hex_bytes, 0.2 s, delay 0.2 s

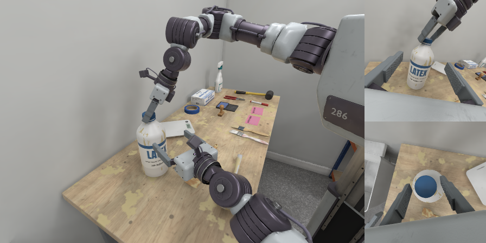R -134 283 559, -52 86 2, 5 1 100, 68. L -37 307 430, -59 0 81, 81 0 59, 104. Camera 548, -1 49 87, 100 2 0

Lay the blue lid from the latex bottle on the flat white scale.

8028117F75BE81FB64585800800801800800800000
